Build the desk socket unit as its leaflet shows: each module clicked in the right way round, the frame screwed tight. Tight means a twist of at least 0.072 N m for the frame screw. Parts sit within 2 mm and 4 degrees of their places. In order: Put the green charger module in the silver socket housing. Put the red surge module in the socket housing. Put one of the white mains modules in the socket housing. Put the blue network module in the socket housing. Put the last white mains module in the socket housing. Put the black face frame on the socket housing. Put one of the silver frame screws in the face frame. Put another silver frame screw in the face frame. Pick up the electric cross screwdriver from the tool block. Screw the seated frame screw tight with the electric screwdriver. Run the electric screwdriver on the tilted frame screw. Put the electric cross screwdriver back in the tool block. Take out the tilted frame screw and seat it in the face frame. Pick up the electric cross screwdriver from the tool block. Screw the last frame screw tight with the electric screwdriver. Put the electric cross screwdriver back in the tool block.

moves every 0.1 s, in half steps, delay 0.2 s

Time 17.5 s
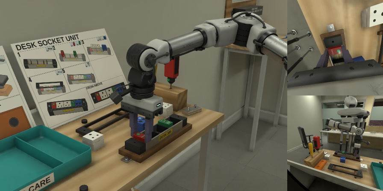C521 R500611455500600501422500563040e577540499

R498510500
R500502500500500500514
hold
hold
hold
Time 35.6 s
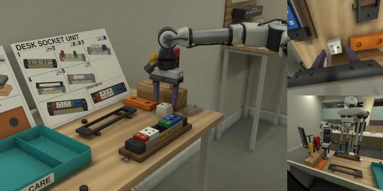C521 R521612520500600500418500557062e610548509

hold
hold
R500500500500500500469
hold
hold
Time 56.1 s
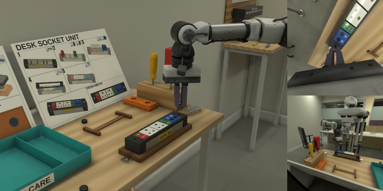C521 R531601493500600500401500490008e619544509

R500524500
R500520500
R498510500
R500504500
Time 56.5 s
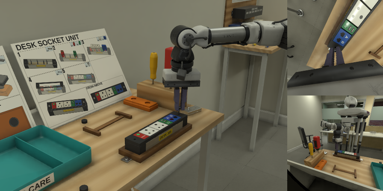C521 R531606493500600500401500490008e619546509

hold
hold
R500506500
R500510500
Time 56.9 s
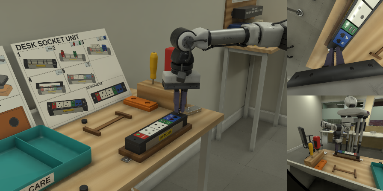C521 R531606493500600500401500490008e619546509

R500512500
R502514500
hold
R502510500498500498500
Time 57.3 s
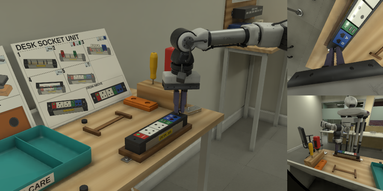C521 R530607493499600500401499490009e619547509

hold
hold
R500504500
R500502500500500500512
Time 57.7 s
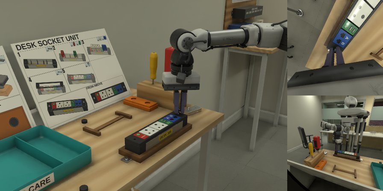C521 R530607493500600500401500490008e619547509

hold
hold
hold
R500500500
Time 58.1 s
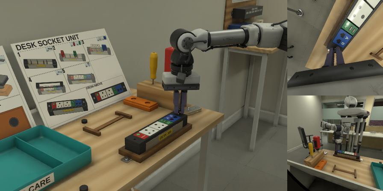C521 R530607493500600500401500490012e619547509

hold
R502496500
R503490507500496500500
R508480515500490500500
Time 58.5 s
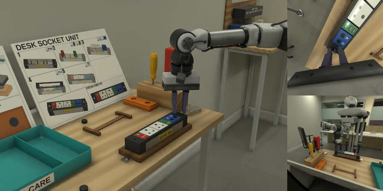C521 R531607493500600500401500490020e619547509

R518476541500478500500
R529478567500464500500
R539498593500450498500
R544520603500442498500
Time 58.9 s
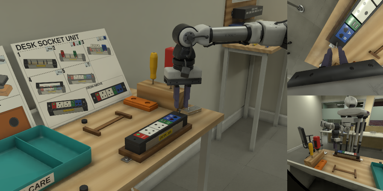C521 R534603501500600500403500475020e624547509

R541536593500448500500
R532540573502460500500
R518534543502476500500
R507524519502488500500
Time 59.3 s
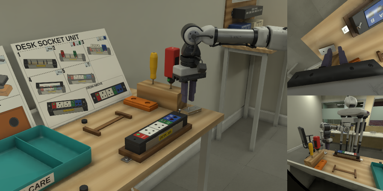C521 R542609519500600499418499443020e631553509

R501512504500496500500
hold
hold
hold
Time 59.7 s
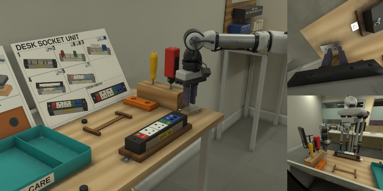C521 R543612522500600500421500439020e632555509

hold
R500510502
R497520504
R498526502
R500522500
R500514500
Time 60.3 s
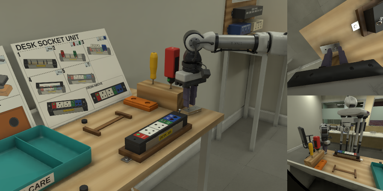C521 R543614522500600500421500439020e632556509

hold
hold
R500500500500500500497
hold
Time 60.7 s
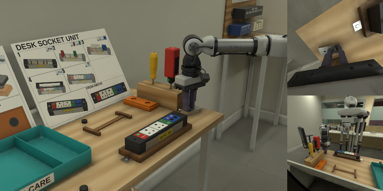C521 R543617522500600500421500439020e632557509

hold
R500500500500500500497
hold
R500500500500500500497
hold
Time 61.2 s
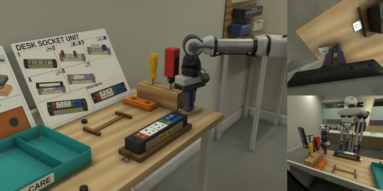C521 R543617522500600500421500439014e632557509

R500500500500500500497
hold
R500500500500500500497
hold
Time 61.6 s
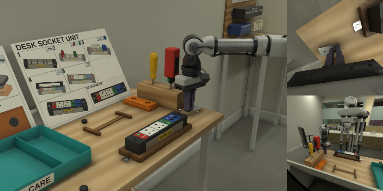C521 R543617522500600500421500439008e632557509

hold
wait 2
R500482500
R497460495
R487440480500498500500
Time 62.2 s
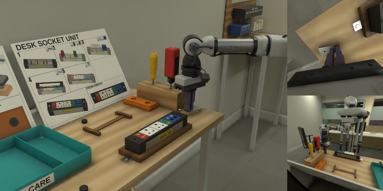C521 R543616522500600500421500439008e632556509

R474434458500496500500
R452446426500492500500
R437466402500490500500
R427480388500490500500
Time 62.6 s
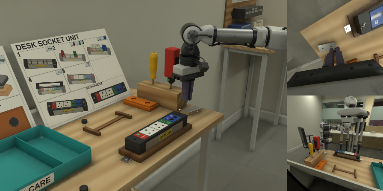C521 R537604514500600500422500437008e627550509

R426482386500490500500
R424484384500490500500
R424488382500490500500
R424494384498490500500
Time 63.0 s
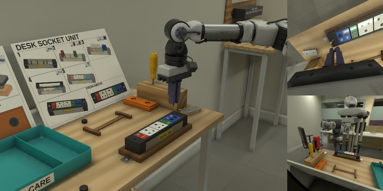C521 R522600491500600501427500431008e610546509

R424496384498490500500
R424500384500488502500
R426500384500488502500
R436506400500490500500
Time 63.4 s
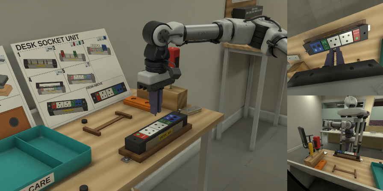C521 R507599467500600500433500426008e588544505

R449512420500494500500
R468514453500496502500
R485512478
R495508493
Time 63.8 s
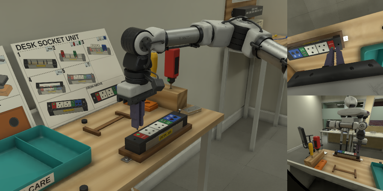C521 R496601451500600501437501423008e572544498

hold
hold
hold
hold
hold
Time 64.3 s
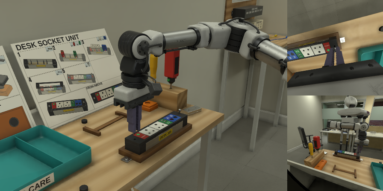C521 R495602450500600500437500422008e571545497

R502506500
R502514502
R502520502
R502522502
R502516500
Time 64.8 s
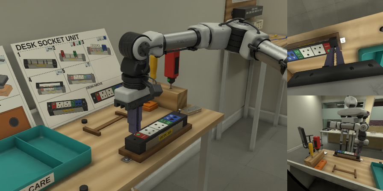C521 R495603450500600500437500423008e572546498

R500510500
R500506500
hold
hold
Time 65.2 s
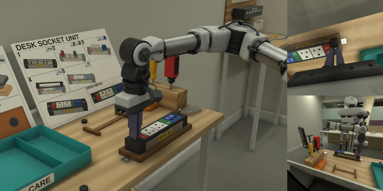C521 R496606450500600500437500423008e572547498

hold
R500502500
R500506500
R500508500
R500506500
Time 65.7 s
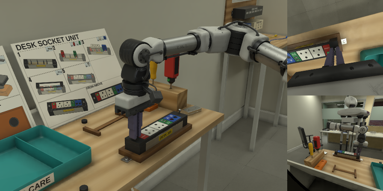C521 R496607450500600500437500422008e572547498

R500504500
hold
hold
hold
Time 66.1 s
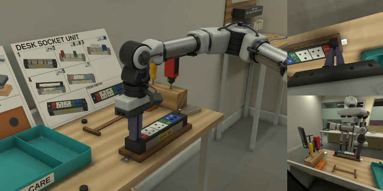C521 R496608450500600500437500422008e572548498

R500500500498500500512
hold
hold
hold
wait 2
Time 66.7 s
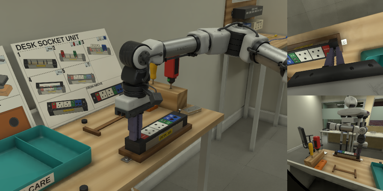C521 R496608450500600499437499422018e572548499

R502492502
R503476507500504500500
R507452521500510500500
R514430542500522500500
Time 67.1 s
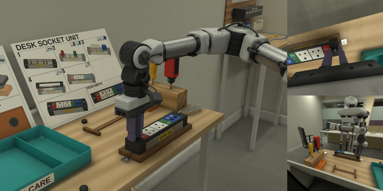C521 R496607450500600499437499423020e572547499

R523416566500532500500
R529410581500540500500
R531410589500544498500
R531410591500544498500
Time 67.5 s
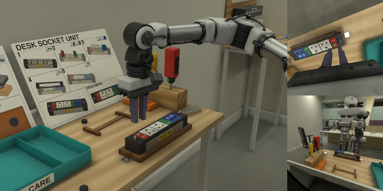C521 R499593460500600499424499435020e581539501

R531410591500544500500
R533410592500546500500
R533414594500546500500
R533420596500546498500
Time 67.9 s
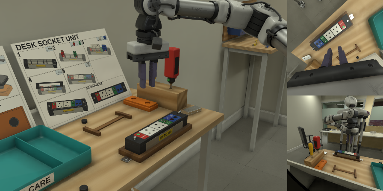C521 R506574479500600500408499462020e593531502

R536436602500550498540
R539458611502554500540
R541478619502558500540
R543492623502560500537
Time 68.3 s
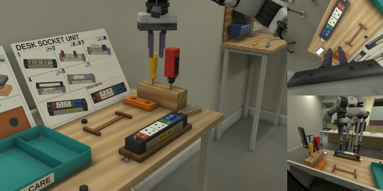C521 R513559499500600499400500495020e600525500

R542500625500560500500
R542500625500560500500
R538504613500556500500
R533510596502546500500
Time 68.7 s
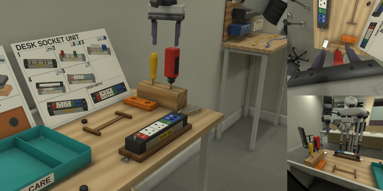C521 R522557524500600499407500537064e605525501

R523514566502532500500
R511516536502518500500
R502510512
R499506504
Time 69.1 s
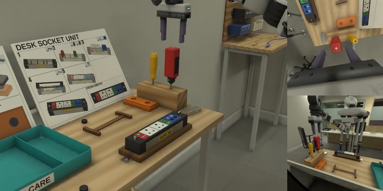C521 R528559542500600499422500563064e605527502

hold
hold
R500500498
hold
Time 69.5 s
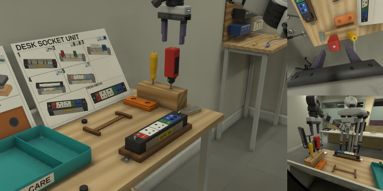C521 R528561543500600500423500564064e605527502

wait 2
R501514496
R499530494
R499554494
R499570496
